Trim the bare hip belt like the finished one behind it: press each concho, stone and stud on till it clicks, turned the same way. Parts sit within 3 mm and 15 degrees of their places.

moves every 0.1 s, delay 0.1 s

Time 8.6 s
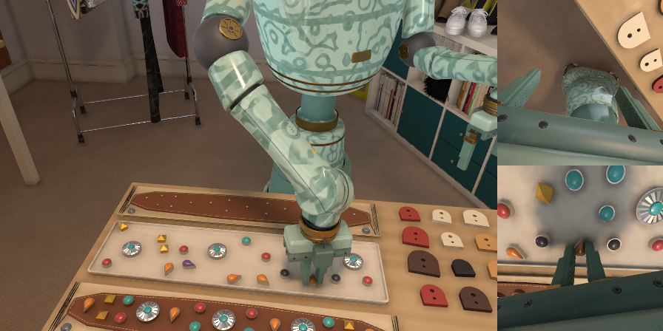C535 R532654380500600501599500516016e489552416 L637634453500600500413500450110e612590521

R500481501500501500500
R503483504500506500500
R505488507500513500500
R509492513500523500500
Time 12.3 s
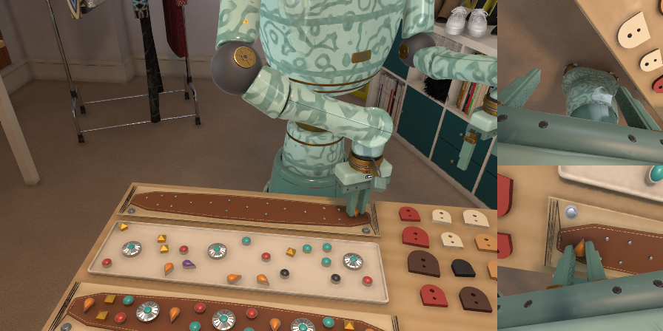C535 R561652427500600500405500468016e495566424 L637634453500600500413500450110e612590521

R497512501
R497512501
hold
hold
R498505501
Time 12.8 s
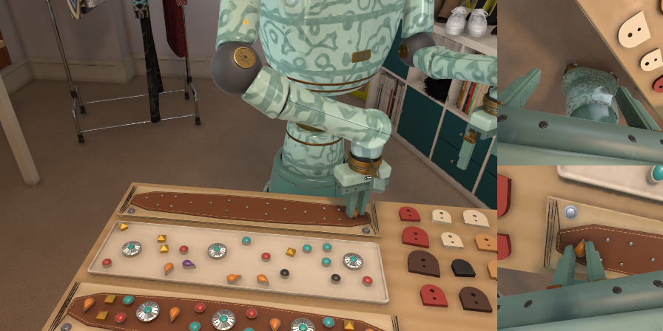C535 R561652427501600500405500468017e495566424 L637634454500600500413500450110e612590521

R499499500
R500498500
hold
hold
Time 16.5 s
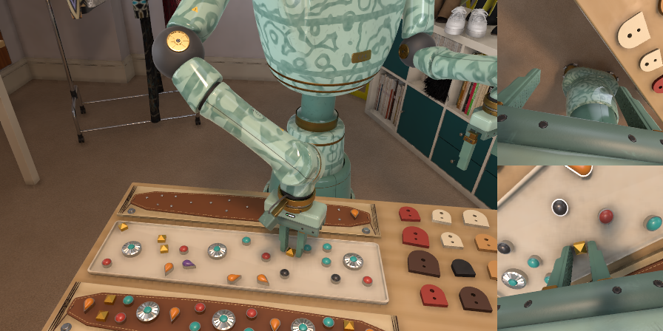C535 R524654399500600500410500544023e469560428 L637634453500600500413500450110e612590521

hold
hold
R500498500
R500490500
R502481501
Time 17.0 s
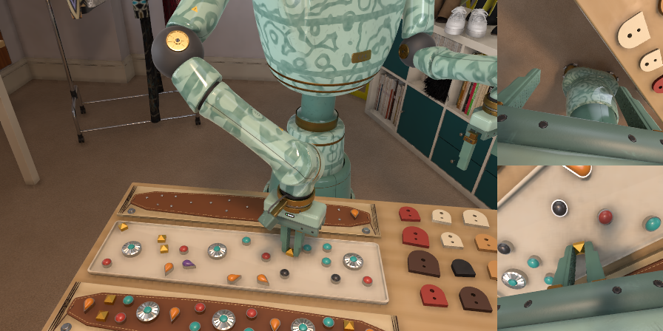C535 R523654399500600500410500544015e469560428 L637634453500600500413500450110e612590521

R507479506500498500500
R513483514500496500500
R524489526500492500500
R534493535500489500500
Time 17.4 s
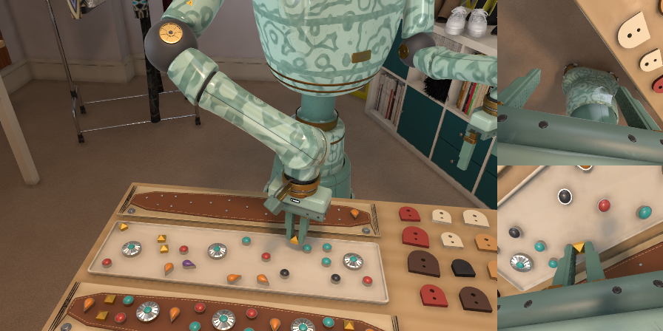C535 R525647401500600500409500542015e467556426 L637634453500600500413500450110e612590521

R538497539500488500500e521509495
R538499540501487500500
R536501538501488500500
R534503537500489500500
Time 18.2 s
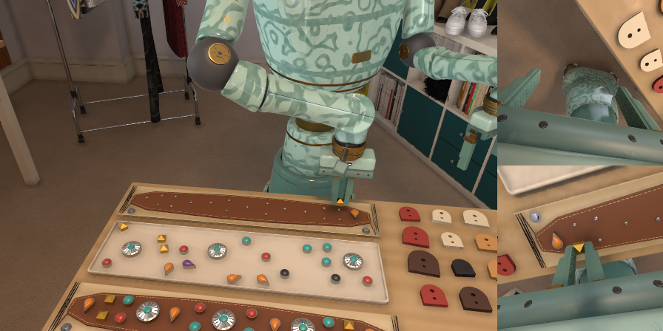C535 R552646430500600500401500512015e486564424 L637634454500600500413500450110e611590521

R499505501500500500500
R500501500
hold
hold
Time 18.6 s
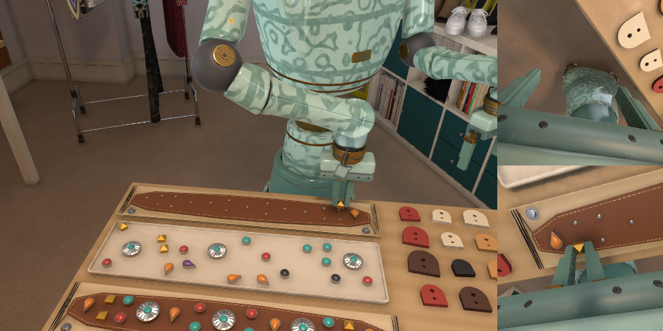C535 R553649431500600500401500511015e487565425 L637634453500600500413500450110e612590521

R499504500
R498508501
R498510501
R498511501
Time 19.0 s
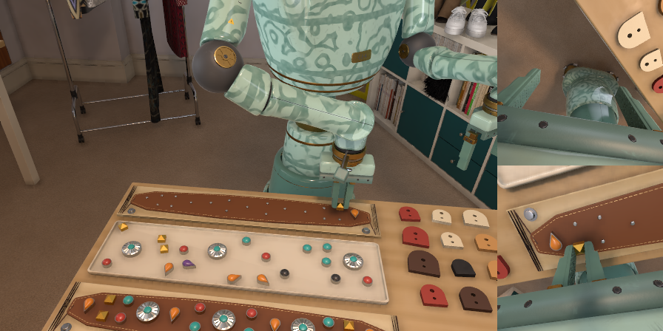C535 R553651431500600500401500511015e487565425 L637634453500600500413500450110e612590521

R498510501
R497513501
hold
hold
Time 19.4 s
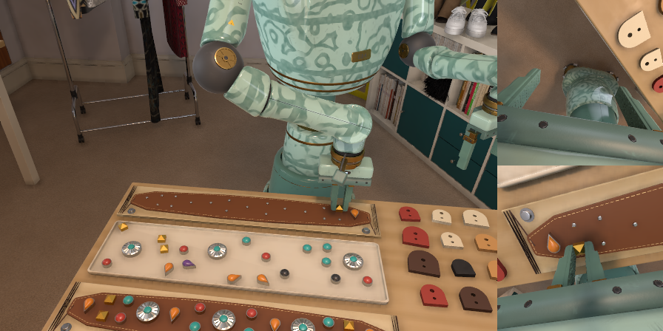C535 R553652431501600500401501511015e487566426 L637634454500600500413500450110e612590521

R498505500
R499500500
R500498500
hold
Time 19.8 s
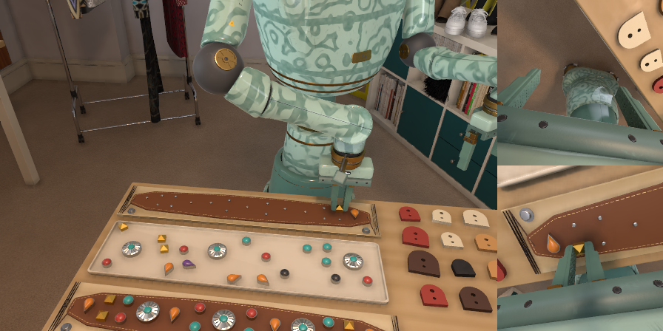C535 R553652431500600500401500511015e487566426 L637635454500600500413500450110e612590521

hold
R500499500500500500510
R500500500500500500506
hold
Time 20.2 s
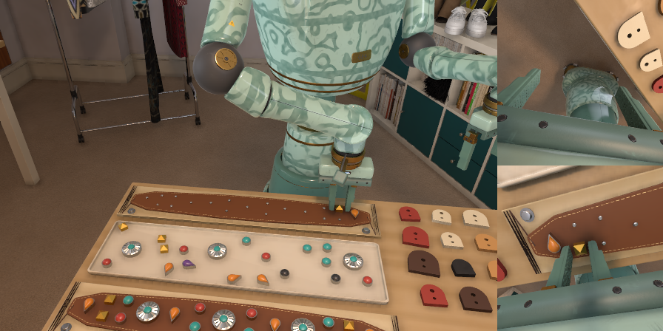C535 R553652431500600500401500511024e487566426 L637634453500600500413500450110e612590521

R500499501
R500491501
R498485500500500500503
R491487497500499500500
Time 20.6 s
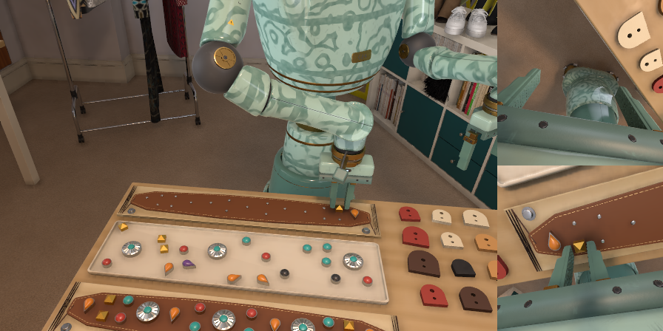C535 R553650431500600500401500511021e487566426 L637634453500600500413500450110e612590521

R482492495
R468495490500497500500
R455496486500496500500
R450497485500496500500
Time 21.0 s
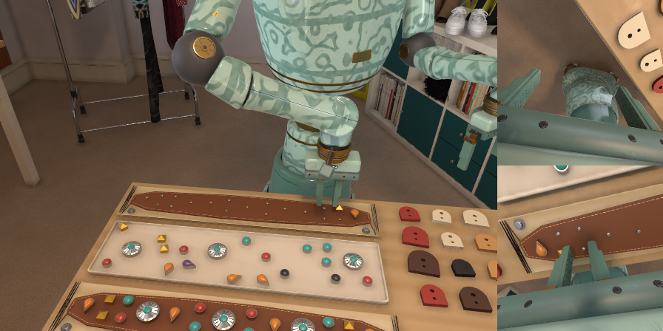C535 R542646428500600500400500508024e478561424 L637634453500600500413500450110e612590521

R448498484500496501500
R450498484500496501500
R450498484500496500500
R449499485500495500500
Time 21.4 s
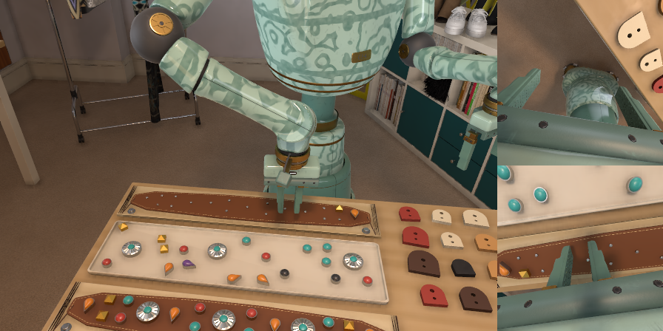C535 R520646420500600500400500502024e461552427 L637634453500600500413500450110e612590521

R450499485500495500500
R450500485500496501500
R449500484500496501500
R450500485500496500500
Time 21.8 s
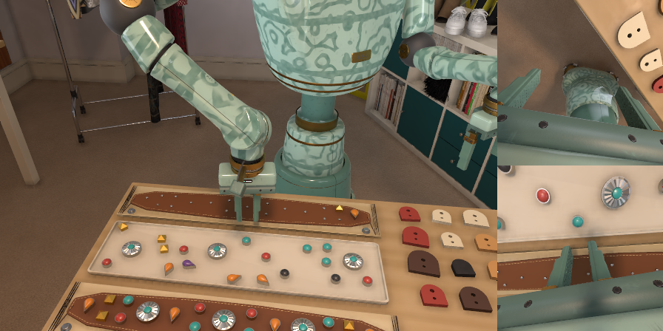C535 R498646413500600500400500495024e449542431 L637634453500600500413500450110e612590521

R449500484500496500500
R450501485500496500500
R450502485500496501500
R452502485500496501500
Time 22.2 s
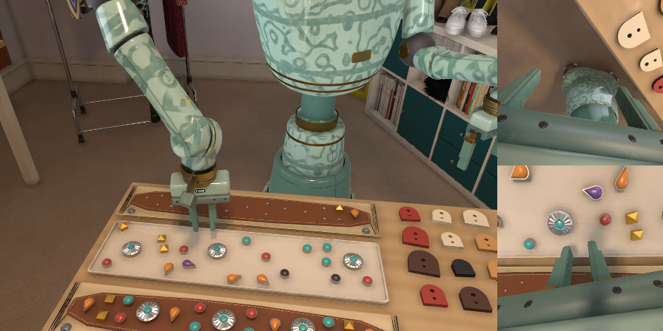C535 R478646407500600500401500490024e442534435 L637634453500600500413500450110e612590521

R455503486500496500500
R465505489500497500500
R479506494500498500500
R491504498
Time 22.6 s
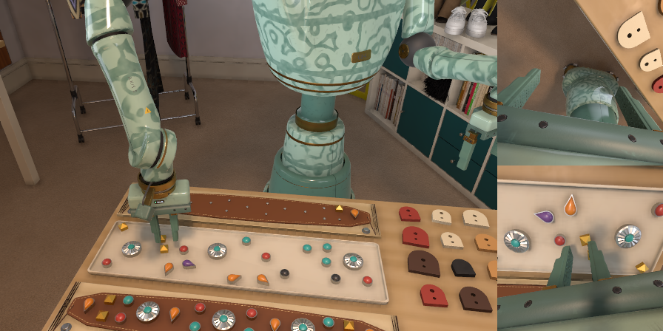C535 R458648400500600500401500484024e441533437 L637634453500600500413500450110e612590521

hold
R501500500
hold
R500501500
R501505501
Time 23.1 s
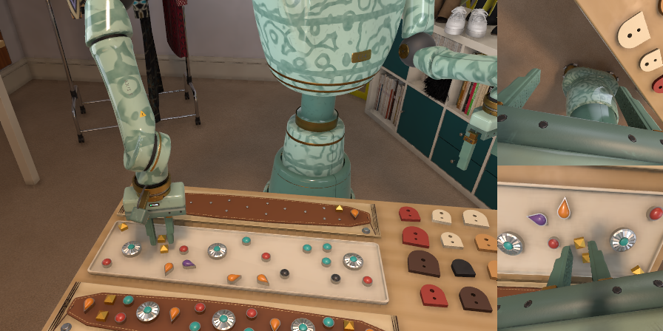C535 R457649400500600500401500483024e441533437 L637634453500600500413500450110e612590521

R501510502e506506494
R500513501e507508495
R500511500
R500507501
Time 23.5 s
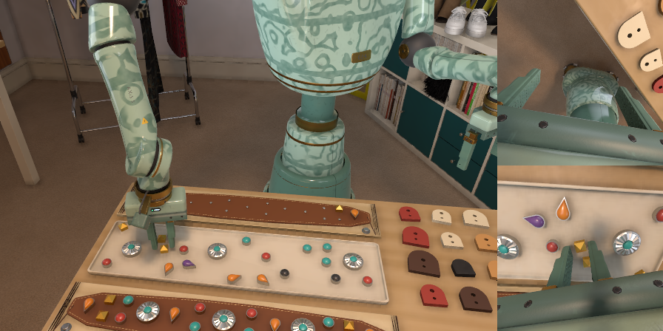C535 R457652400500600500401500484024e443536435 L637634454500600500413500450110e612590521

R500502500
hold
R500499501500500501476
hold
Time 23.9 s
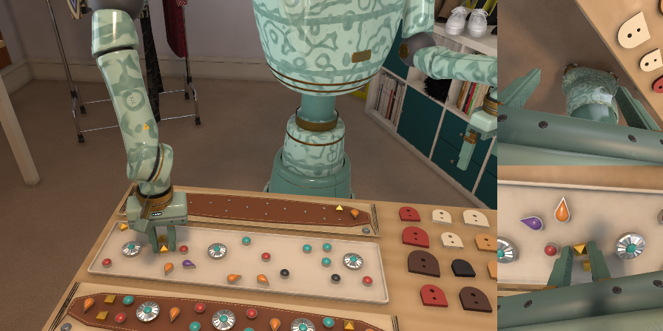C535 R457655400500600500401500484024e444538435 L637634453500600500413500450110e612590521

R500499500500500500500
hold
R500498500
R500490500
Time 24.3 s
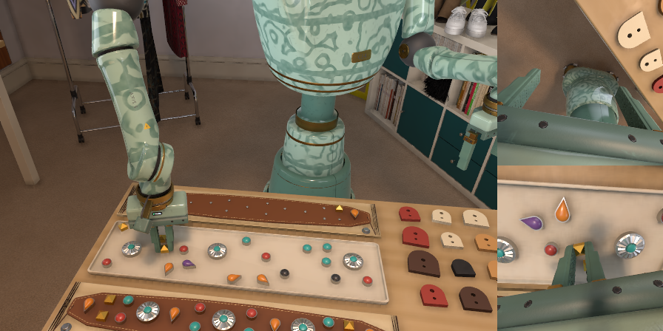C535 R457655400500600500401500483015e444537435 L637634453500600500413500450110e612590521

R501481500
R508481502
R518486504500502500500
R533491507500503500500
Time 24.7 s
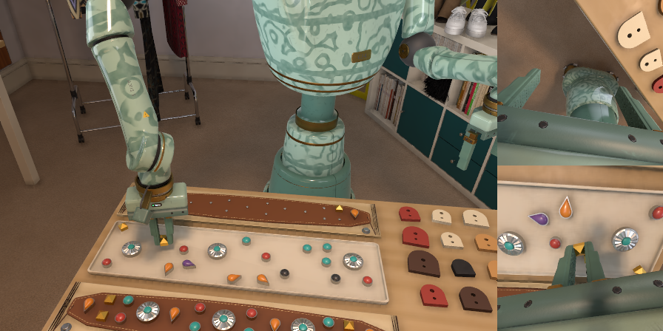C535 R459649400500600500401500483015e441533436 L637634454500600500413500450110e612590521

R545494510500504499500
R550495511500504500500
R550496511500504500500
R549497511500504499500
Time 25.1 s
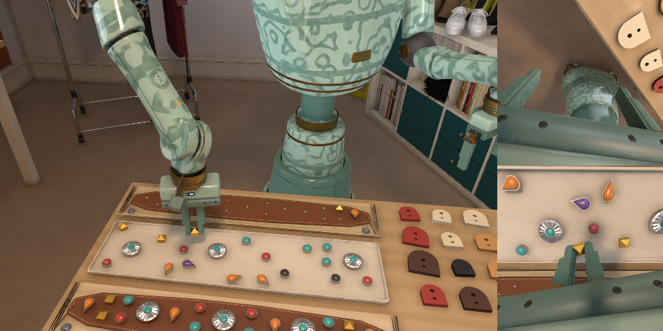C535 R476645404499600500401499489015e443534435 L637634453500600500413500450110e612590521

R550499512500504499500
R551499512500504500500
R551499511500505500500
R549500511500505499500e524518487
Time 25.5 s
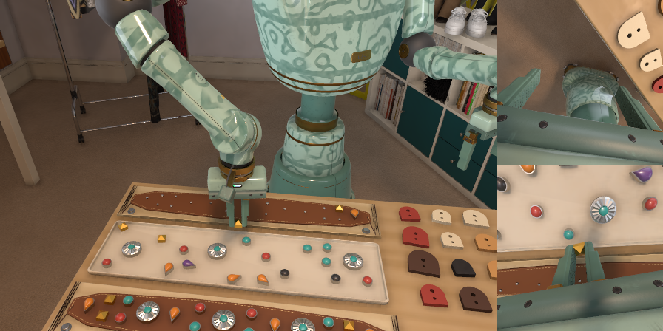C535 R498645410500600500400500495015e449540431 L637634453501600500413500450110e612590521

R550501511500504499500
R549501511500504500500
R550501512500504500500
R550501512500504500500
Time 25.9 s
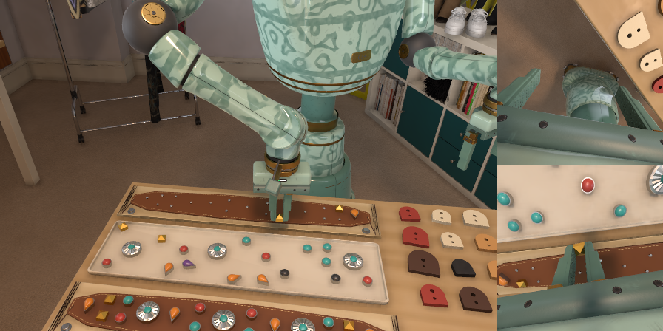C535 R520645415500600500400500502015e461549426 L637634453500600500413500450110e612590521

R549501512500504500500
R548502511500504499500
R545503510500504499500
R534503508500503500500
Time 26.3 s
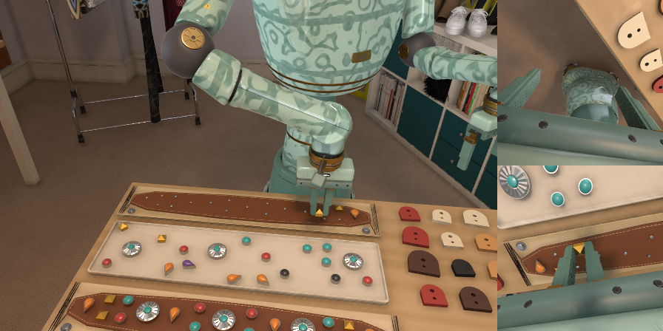C535 R542646420500600500400500508015e477558423 L637634453500600500413500450110e612590521

R521504505e520506498
R509507502e511503499
R502508501
R499505500
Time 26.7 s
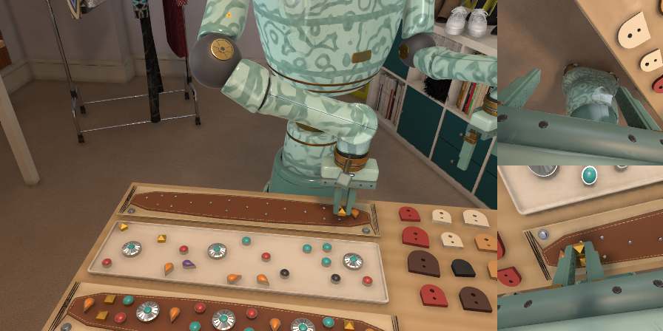C535 R552647422500600500401500510015e486562422 L637634454500600500413500450110e612590521

hold
hold
R499503501
R499507501
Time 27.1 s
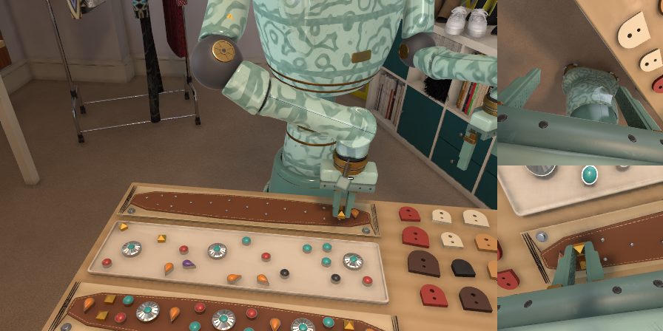C535 R552649422500600500401500510015e487562423 L637634453500600500413500450110e612590521

R499510500500499500500
R498510501
R498510501
R497511501
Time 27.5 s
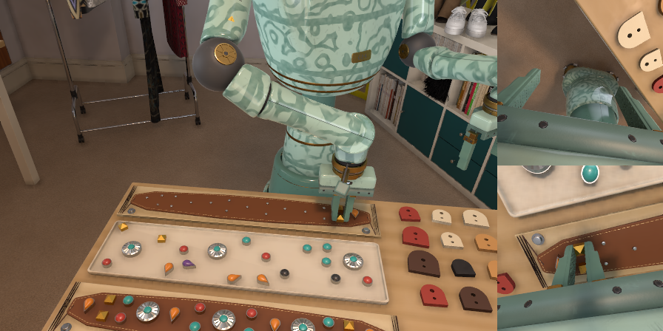C535 R552652422500600500400500510015e487564424 L637634454500600500413500450110e612590521

R496512501
hold
hold
hold
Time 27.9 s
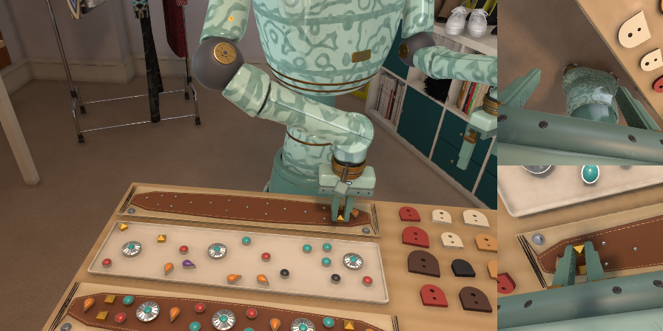C535 R552652422500600499400501510015e487564424 L637634454500600500413500450110e612590521

R498505501
R499500501
R500499501
R500498501
hold
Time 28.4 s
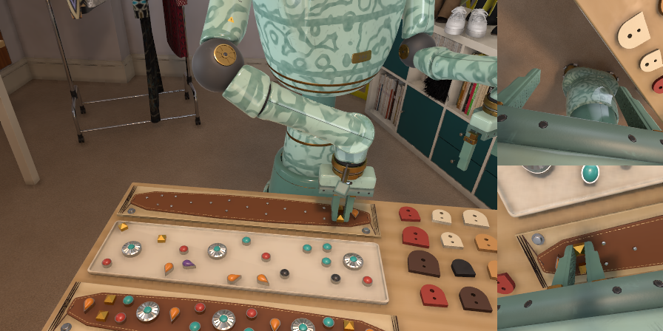C535 R552652422500600500400500510015e487564424 L637635453500600500413500450110e612590521

hold
R500499500500500500510
R500500500500500500506
hold
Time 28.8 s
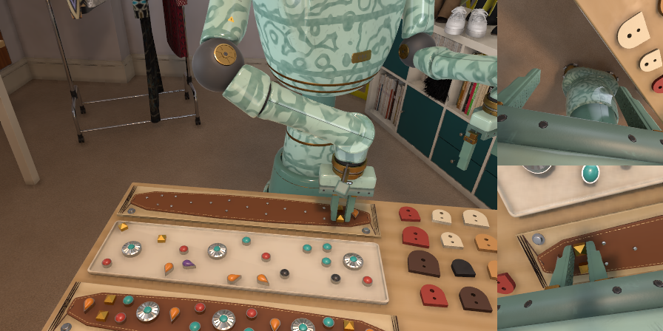C535 R552652422500600500400500510025e487564424 L637634453500600500413500450110e611590521

hold
hold
R499498500
R500491500
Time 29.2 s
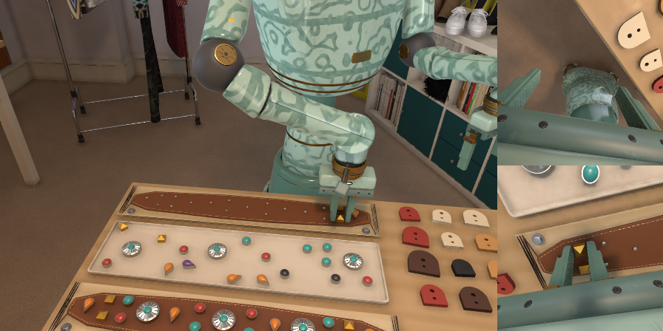C535 R552652422500600500400500510021e487564424 L637634453500600500413500450110e612590521

R498485497500501500506
R490485479
R480489459
R477500454
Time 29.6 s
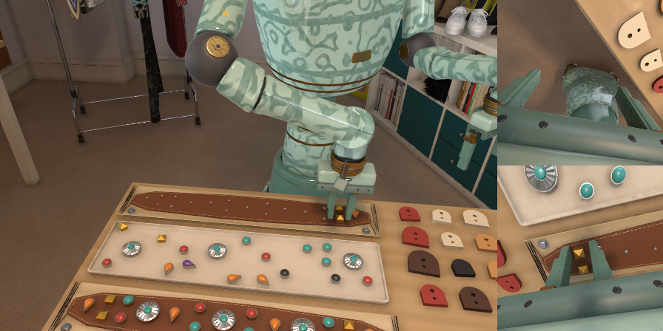C535 R549647416500600500401500510027e485561422 L637634454500600500413500450110e612590521

R480509459500501500500
R487508476
hold
hold
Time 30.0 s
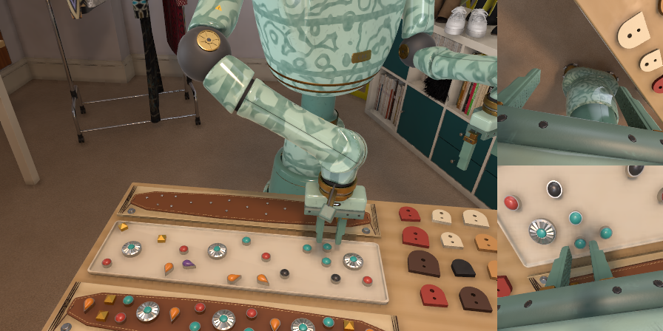C535 R542649402500600500401500511027e482558421 L637634453500600500413500450110e612590521

R500500501
R500501501
R501505501
R501509501
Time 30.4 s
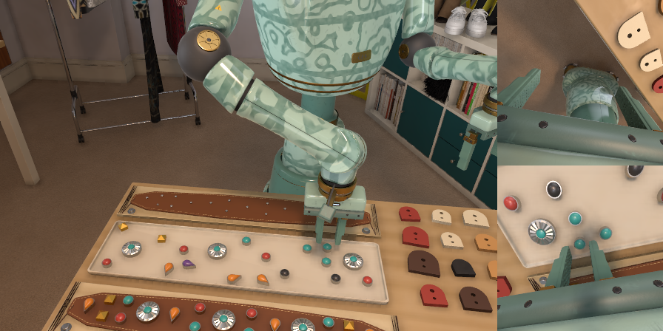C535 R542650402500600500401500511027e482558421 L637634453500600500413500450110e612590521

R500510500
R500510500
R500507501
hold
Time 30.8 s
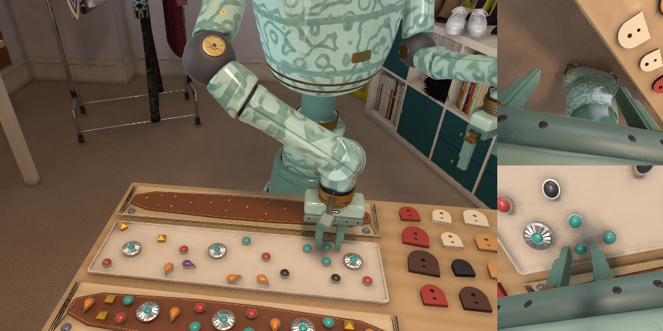C535 R542654402500600500401500511027e484560422 L637634453500600500413500450110e612590521

hold
R499499500500500500473
hold
R500500500
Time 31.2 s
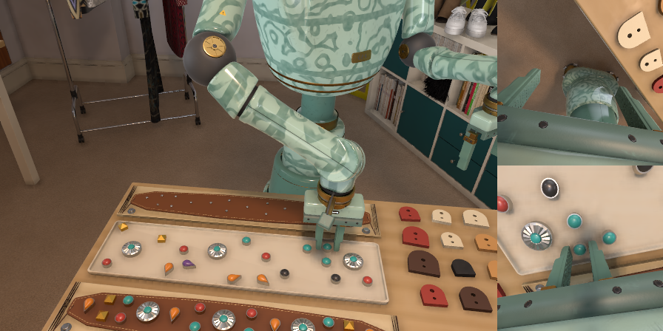C535 R542654402500600500401500511018e484561422 L637634453500600500413500450110e612590521

hold
R500498500
R500490500
R500481501
R501479509
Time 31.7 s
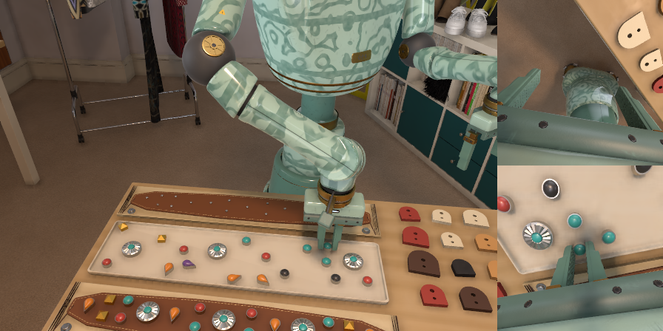C535 R542653402500600500401500511017e483560422 L637634453500600500413500450110e612590521

R502481519
R504488533
R504494545
R504499551
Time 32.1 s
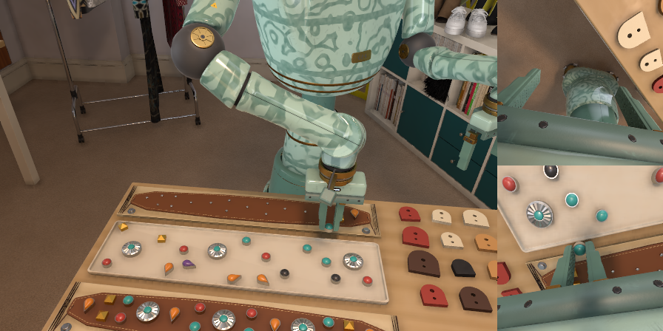C535 R543645410500600500401500511017e479557421 L637634453500600500413500450110e612590521

R504502548
R504505535
R502507522
R501509510
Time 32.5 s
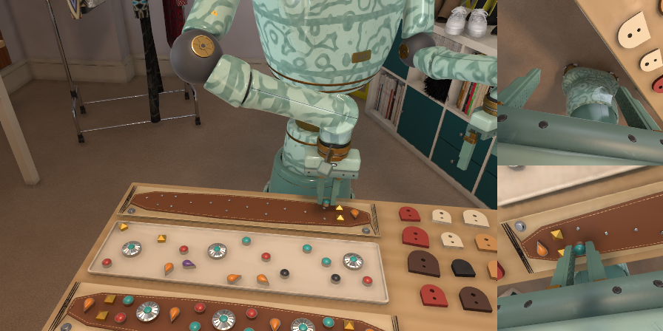C535 R544646430500600500401500511017e478561424 L637634454500600500413500450110e612590521

R500509503
R500506500
R500501500
hold
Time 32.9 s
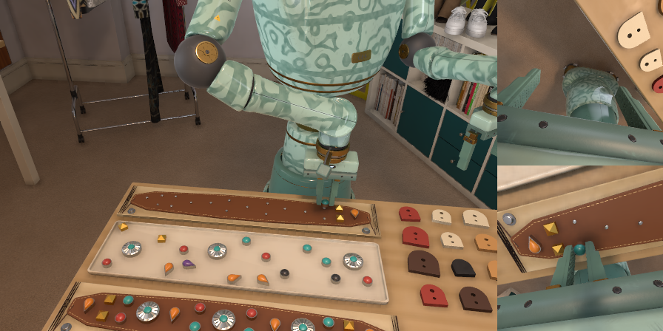C535 R544649432500600500401500511017e479563426 L637634453500600500413500450110e612590521

hold
R499504500
R499508501
R499510502e503502501
R499510501
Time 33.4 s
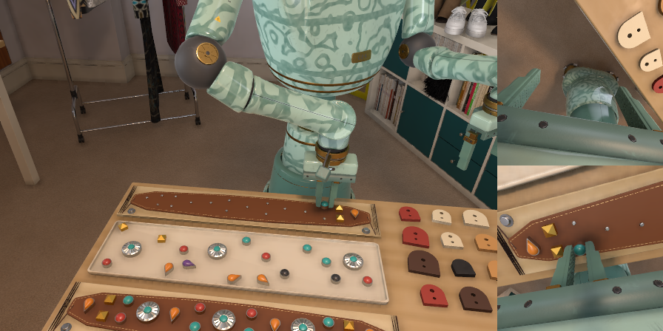C535 R544651432500600500401500511017e479564426 L637634453500600500413500450110e612590521

R498509501
R497511501
R497511501
hold
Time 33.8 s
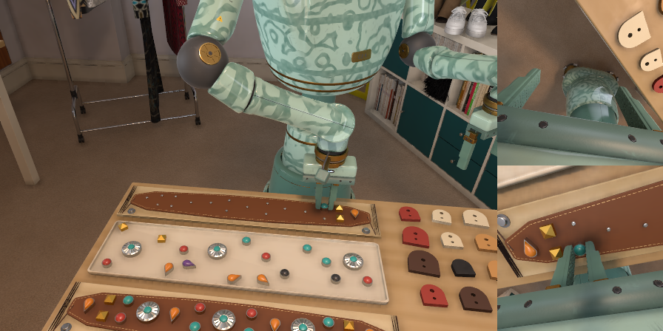C535 R544652432500600499401500511018e480564426 L637634454500600500413500450110e612590521

hold
R498505501
R499500500
R500499500
hold
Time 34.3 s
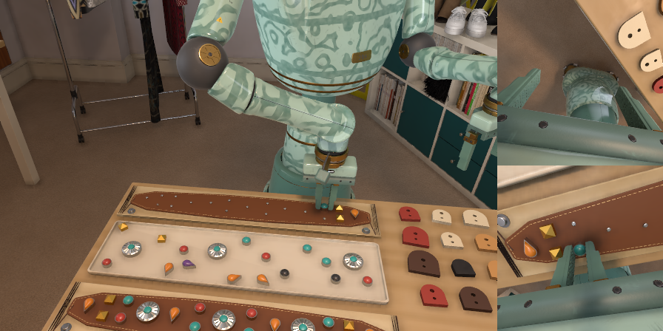C535 R544652432500600500401500511018e480564426 L637635453500600500413500450110e612590521

hold
hold
R499498500500500500510
R500499500
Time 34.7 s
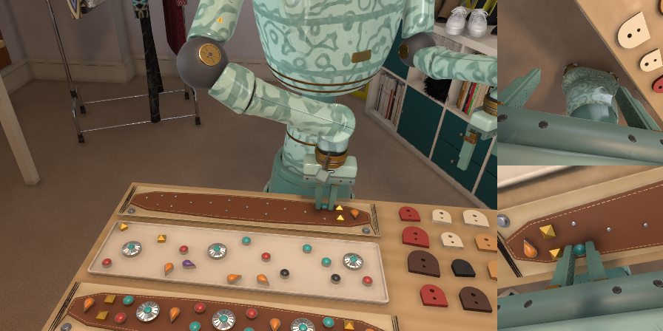C535 R544652432500600500401500511018e480564426 L637634453500600500413500450110e612590521

R500500501
R500500501
R500498501
R500492500
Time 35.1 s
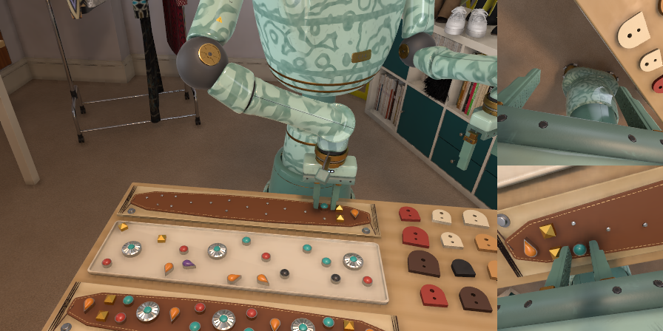C535 R544652432500600500401500511028e480564426 L637634453500600500413500450110e612590521

R500486499
R502487492500497500500
R505490482500494500500
R509494467500489500500
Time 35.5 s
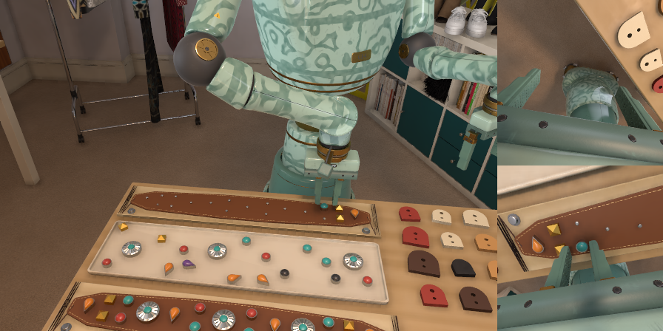C535 R544648431500600500400500510028e479562425 L637634454500600500413500450110e612590521

R511496455500485500500
R513497449500483500500
R513499448500483500500
R513500449500482500500
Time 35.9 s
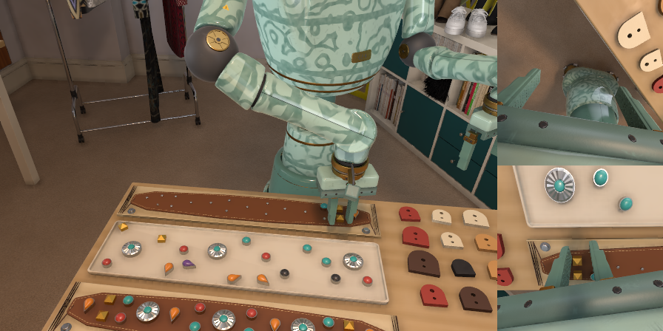C535 R550646410500600500401500486028e485558420 L637634453501600500413500450110e612590521

R513500450500482500500
R513502451499483500500
R511504454499484500500
R508506466499488500500
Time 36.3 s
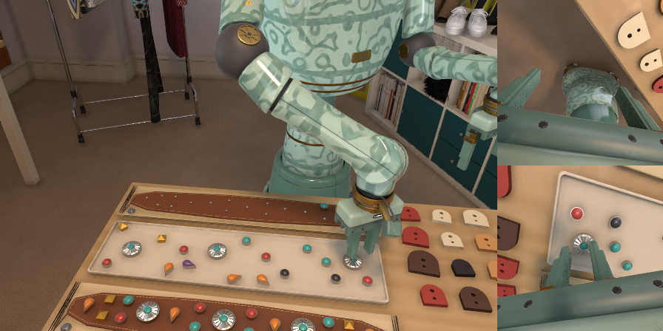C535 R556647389500600501408500461028e498555417 L637634453501600500413500450110e612590521

R505508480499493500500
R502506491499497500500
hold
hold
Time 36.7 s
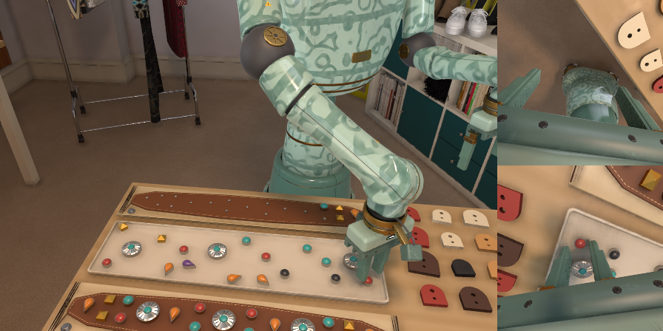C535 R559649380500600500412500452028e508557418 L637634453500600500413500450110e612590521

hold
R499504500
R499508500
R500511500
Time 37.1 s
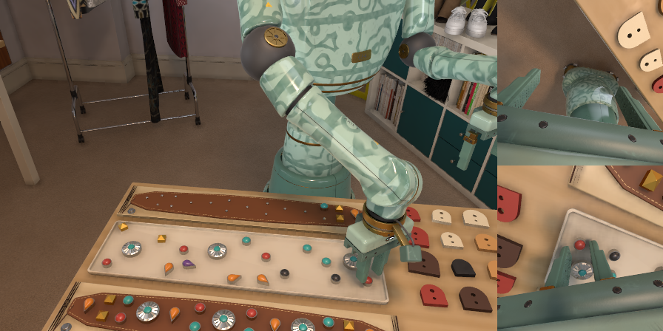C535 R558650380500600500412500452028e509557418 L637634453500600500413500450110e612590521

R500511501
R500506501
hold
R500500500
